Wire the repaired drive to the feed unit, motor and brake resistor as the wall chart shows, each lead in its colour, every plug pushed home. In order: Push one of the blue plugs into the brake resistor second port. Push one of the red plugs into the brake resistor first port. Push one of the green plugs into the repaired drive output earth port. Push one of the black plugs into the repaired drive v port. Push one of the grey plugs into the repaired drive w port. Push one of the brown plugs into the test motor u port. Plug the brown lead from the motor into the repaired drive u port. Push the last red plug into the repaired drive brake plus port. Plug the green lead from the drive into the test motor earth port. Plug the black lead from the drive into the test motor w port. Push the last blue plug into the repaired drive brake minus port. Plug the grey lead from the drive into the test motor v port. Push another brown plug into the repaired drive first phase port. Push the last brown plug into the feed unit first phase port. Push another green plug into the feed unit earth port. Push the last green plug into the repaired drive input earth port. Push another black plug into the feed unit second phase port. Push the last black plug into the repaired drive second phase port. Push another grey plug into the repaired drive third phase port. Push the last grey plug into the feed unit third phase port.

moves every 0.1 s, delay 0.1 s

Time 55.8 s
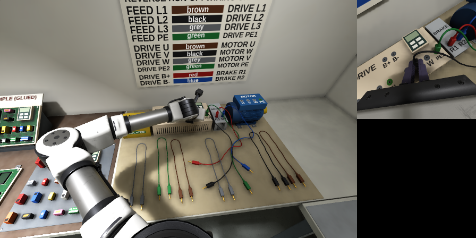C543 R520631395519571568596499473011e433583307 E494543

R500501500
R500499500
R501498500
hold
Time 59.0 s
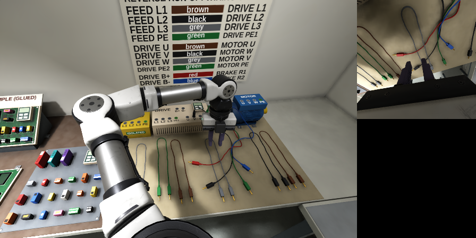C543 R538628342502597475600498500026e453571323 E494543

R513514475483496500500
R513516476483496500500
R513517476482496500500
R513518475482496500500
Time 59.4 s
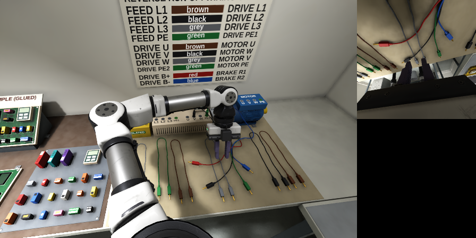C543 R544635332504587450600499507026e458581327 E494543

R513519476483496500500
R511517478485497499500
R509514482488497499500
R506509488492498500500
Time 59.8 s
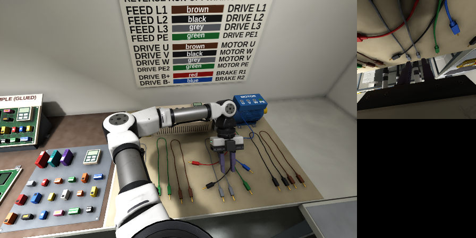C543 R549642323508574433599500512026e461591328 E494543

hold
hold
hold
R501506494500499499500
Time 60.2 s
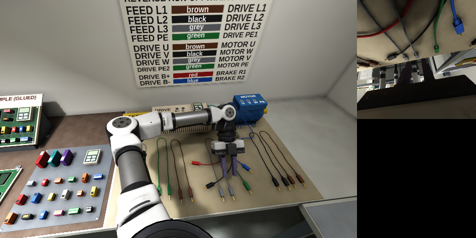C543 R549643321508571430599501513026e461593328 E494543

R502513487
R502516483500498500500
R502515483
R501514484500499500500
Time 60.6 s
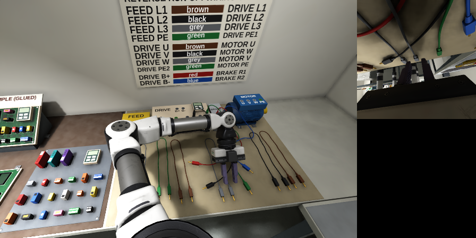C543 R550649315510571431599501515026e460597326 E494543

R501512487500499500500
R501508492
hold
hold
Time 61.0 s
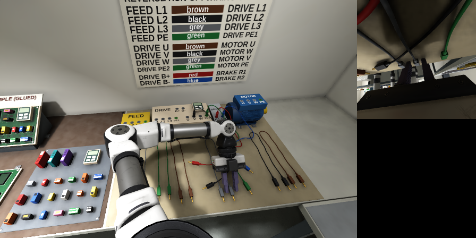C543 R550652311511571431599501516026e459599326 E494543

R500500500500500500474
hold
hold
hold
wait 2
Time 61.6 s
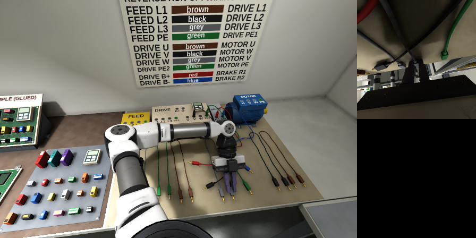C543 R550652311511571431599501516011e459599326 E494543

hold
hold
R499487505505500500500
R497473510510501500500
R496464515514502500500
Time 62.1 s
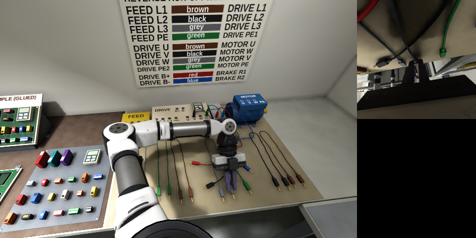C543 R550647313510576436599500515011e458594326 E494543

R495463520515502500500
R493468525517502500500
R492474529517502500500
R491480531517503500500
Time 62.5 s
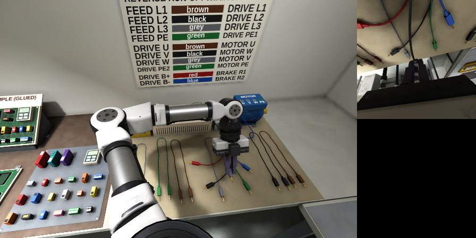C543 R547633323509590456599496512011e455580325 E494543

R491484534517503500500
R491486535518502500500
R491487536518502500500e495477494
R490488536517502501500
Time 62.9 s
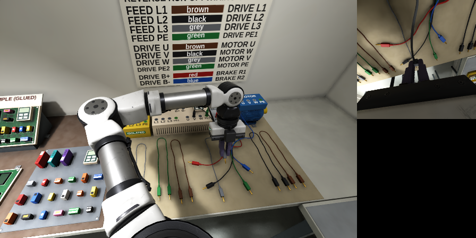C543 R543627338507598481600494507011e453571323 E494543

R490488536517502501500
R490488536518502500500
R491488535518503500500
R491488535518503500500
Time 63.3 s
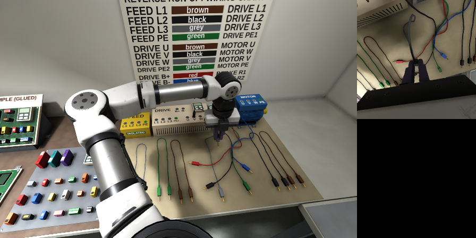C543 R539622354506600506600494501011e450564320 E494543

R491488536518502500500
R490487536518502500500
R490487536517502500500
R491487536517503500500
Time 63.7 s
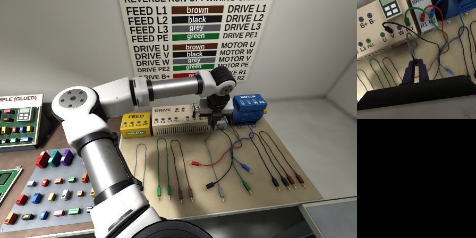C543 R535616369507595531600494496011e447561317 E494543

R491488536518503500500
R490488536518502500500
R490488536518502500500
R491492535518502500500
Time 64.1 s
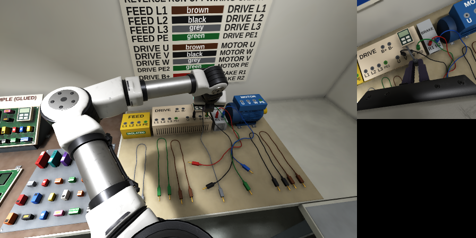C543 R530611385508583555600496491011e444560314 E494543

R492500531517502500500
R495516522513502500500e493520500
R498529512509502500500
R500532505505501500500
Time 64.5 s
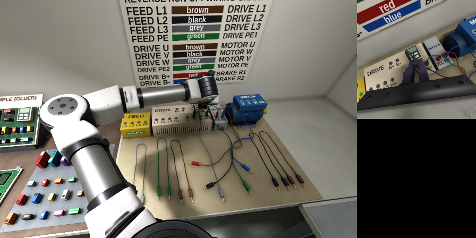C543 R528616395510571570599499488011e442567314 E494543

R500527501
R501516499
R500506499
hold
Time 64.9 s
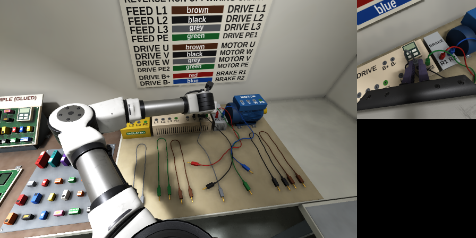C543 R528624395510570571599499488011e442571315 E494543

hold
hold
R500486500499500500500
R500473498498500501500
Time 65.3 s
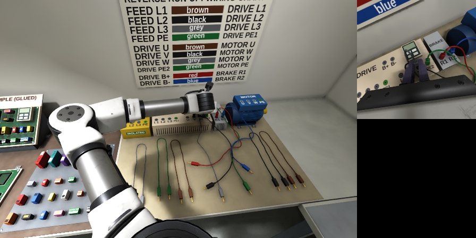C543 R528622395510570570599499488011e442570315 E494543

R498474491498500501500
R498487484498500501500
R499507485
R500523491
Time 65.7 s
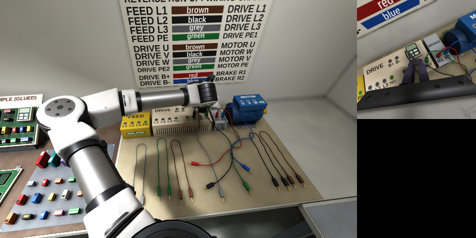C543 R527616390508572568599500488011e441565313 E494543

R500529498
R501526504
R501516512
R502506518
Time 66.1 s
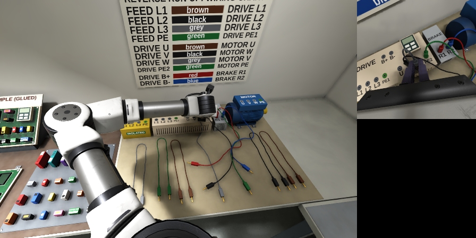C543 R528626392509572569599500488011e442570315 E494543

R501501513
hold
hold
hold
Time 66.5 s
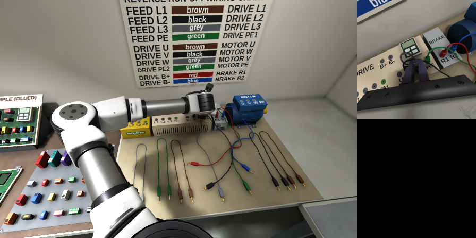C543 R528627395509572568599500488011e443571316 E494543

hold
R500499500499500500500
R500498500
R500501501
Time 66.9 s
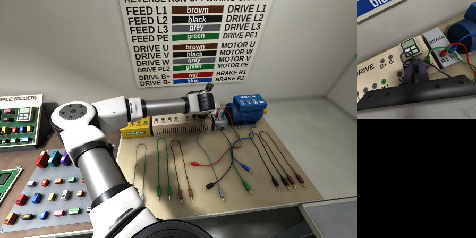C543 R528626395509573568599500488011e443570316 E494543

R500505500
R500508500
R500508500
R500505500
